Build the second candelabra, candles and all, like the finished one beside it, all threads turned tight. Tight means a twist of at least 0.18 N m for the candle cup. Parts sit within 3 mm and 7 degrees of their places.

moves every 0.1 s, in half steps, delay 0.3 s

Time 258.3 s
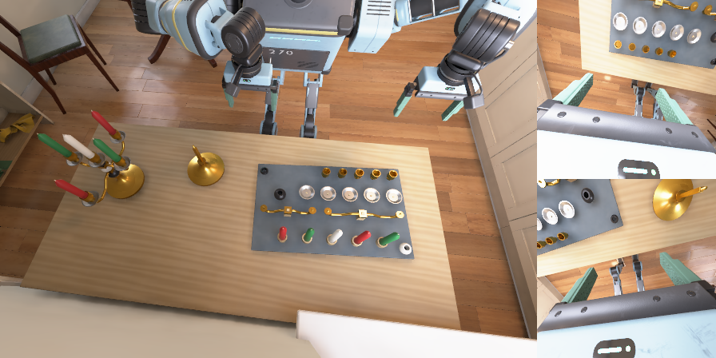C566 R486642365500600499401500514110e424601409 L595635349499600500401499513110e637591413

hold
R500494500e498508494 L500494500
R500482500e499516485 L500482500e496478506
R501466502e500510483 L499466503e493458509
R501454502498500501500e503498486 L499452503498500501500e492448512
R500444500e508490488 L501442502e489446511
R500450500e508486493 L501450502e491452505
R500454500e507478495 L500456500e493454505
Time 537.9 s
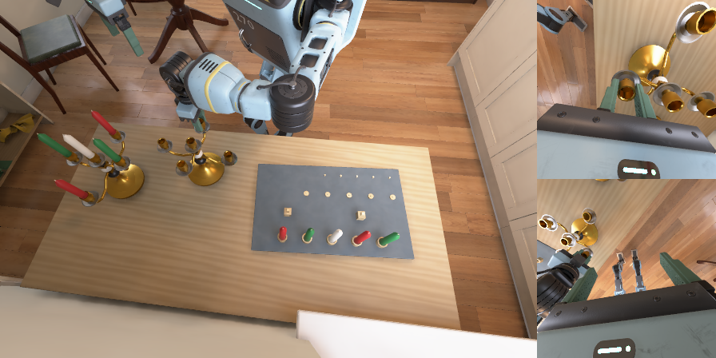C566 R402615397500600499428500570110e380592464 L442671371500600500501500400036e511610339

L503502501501392502500e500498500
L500500500501392502500
L500500500501392502500
L500500500501390502500e498496501
L500500500501390502500
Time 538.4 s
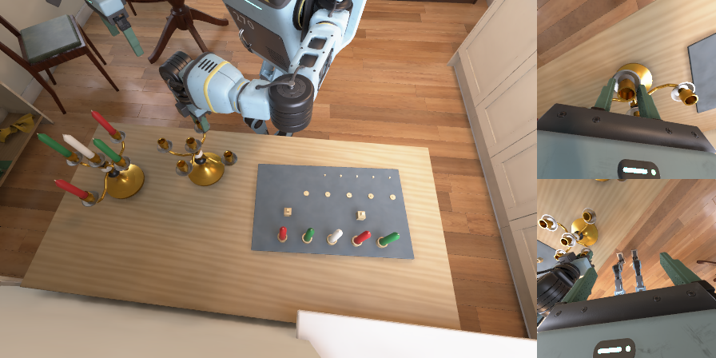C566 R402615397500600499428500570110e380593464 L442671371500600500585500447037e511609339

L500500500501392502500
L500500500501392502500e500496500
L500500500500392500500
L498500501500392500500
L498500501501392502500e500498500
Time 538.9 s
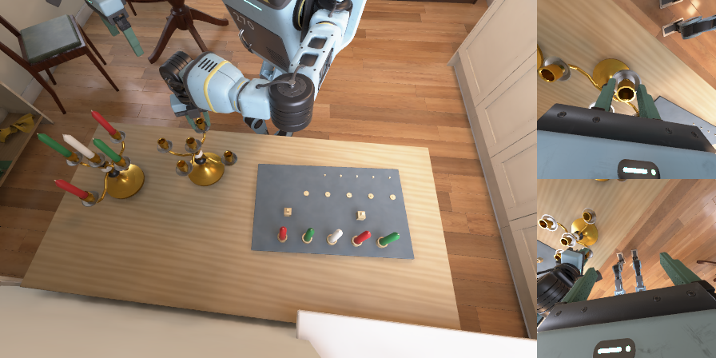C566 R402615397500600499428500570110e380593464 L442671371500600500590500544037e511609339

L500500500501392502500
L500500500501392502500e499494503
L500500500501392502500
L500500500501392502500
L500504500501392502500e500498500
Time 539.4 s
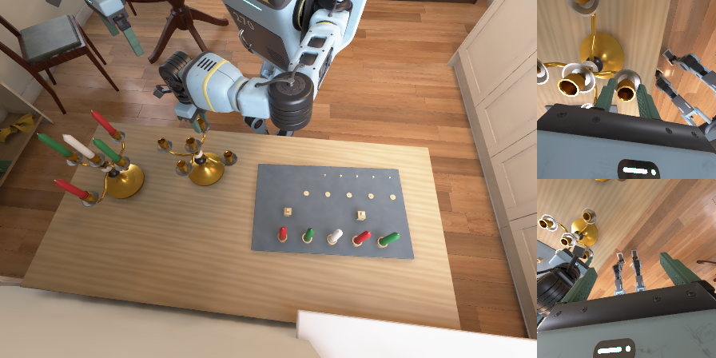C566 R402615397500600499428500570110e380593464 L442671371500600500520500598037e510608339

L499500498499392503500
L500498500501392502500
L501500502501392502500e498494501
L500500500501392502500
L500500500501392502500
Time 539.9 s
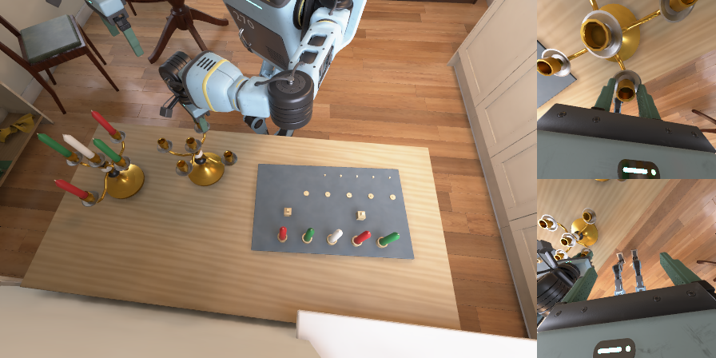C566 R402615397500600499428500570110e380592464 L441671371500600500427500568037e510607339

L500500500501392502500e500498500
L500500500501392502500
L500500500501398502500
L500500500500436500500e498496501
L500500500500478500500
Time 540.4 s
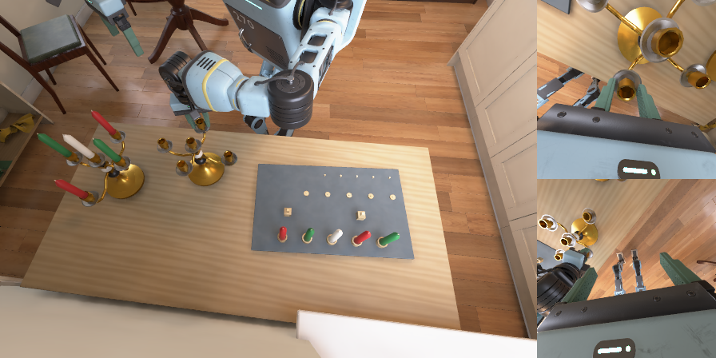C566 R402615397500600499428500570110e380592464 L441671371500600500403500474037e510607339

hold
hold
L500500500500544500480
L500500500499590498500
L500502500499608498500e500500500
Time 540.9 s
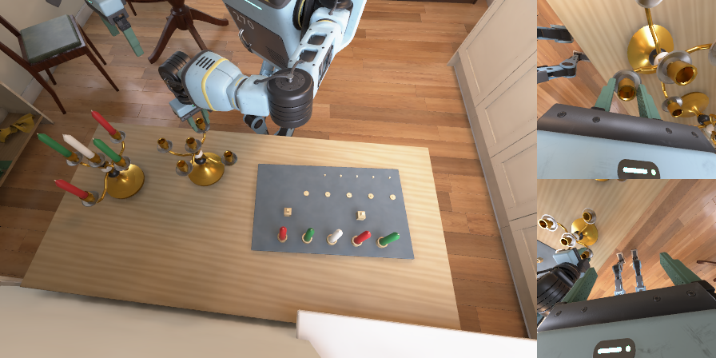C566 R402615397500600499428500570110e380592464 L441671371500600500427500432037e510606339

L500500500499608498500
L500500500499608498500
L497500499499604498500
L497500499499578498500
L497500499499552498500e496496501
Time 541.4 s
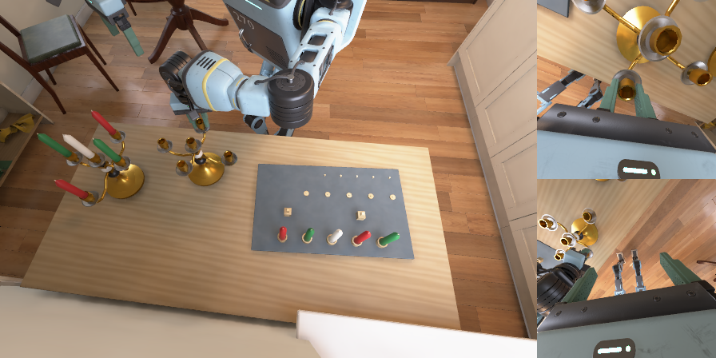C566 R402615398500600499428500570110e380592464 L442671371500600500400500498028e510607339

L497500499499540498500
L497500499499536498500
L497500499499534498500
L497500499499540498500
L497500499499566498500
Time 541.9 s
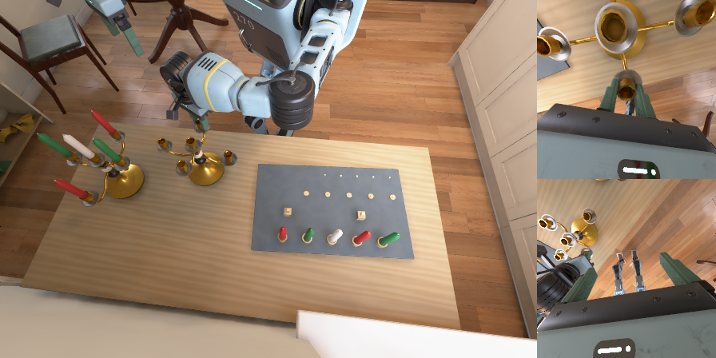C566 R402615397500600499428500570110e380593464 L442671371499600500423499564028e511608339

L497500499499592498500e496498501
L496500500499606496500
L496500501497608497500
L496502501497608499500e496498501
L496502501497608499500
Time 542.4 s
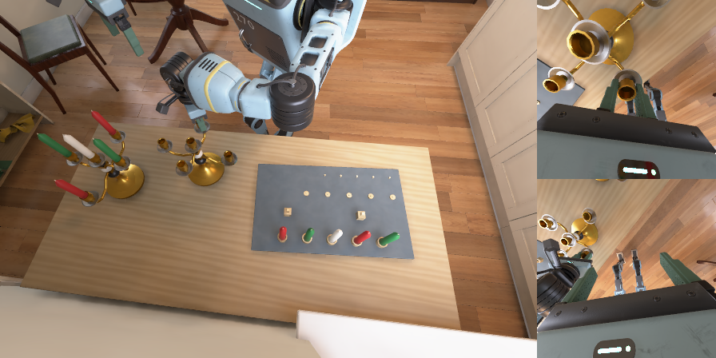C566 R402615397500600499428500570110e380593464 L442671371499600501464499593028e511608339

L496502501497610499500
L496502501497610499500
L496502501497608499500e496498501
L497502503497608499500
L497502503497610499500
